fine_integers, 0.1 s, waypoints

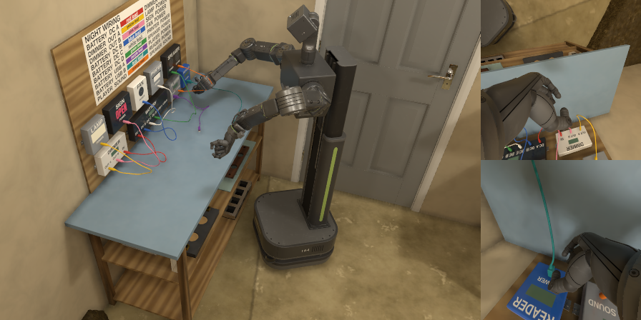R 498 -578 852, 39 -92 -1, -7 -1 -100, 20, tips 14 17 90, 14 62 91, 6 36 62, -8 34 55, -18 33 50. L 528 244 992, 98 8 -19, 19 1 98, 12, tips 14 -22 91, 14 -57 91, 5 -36 62, -8 -34 56, -18 -33 50. Base. Camera 714 1648 2120, -17 -75 -64, -98 20 3
49821,-57830,85188,-4847,20266,-20258,1980,1420,1680,9040,1368,6193,9113,563,3648,6213,-812,3401,5516,-1758,3318,5007,52780,24369,99215,13074,14077,11677,1204,1414,-2194,9052,1429,-5677,9122,543,-3638,6209,-832,-3365,5550,-1814,-3273,4987,0,0,0

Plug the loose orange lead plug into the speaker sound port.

47709,-56406,85795,-5173,19900,-18844,2100,1408,1670,9046,1373,6111,9111,564,3649,6223,-821,3384,5351,-1738,3319,5022,52754,24346,99273,12998,14032,11693,1189,1431,-2248,9037,1384,-5683,9121,543,-3646,6203,-837,-3393,5518,-1700,-3275,4985,-9,11,2
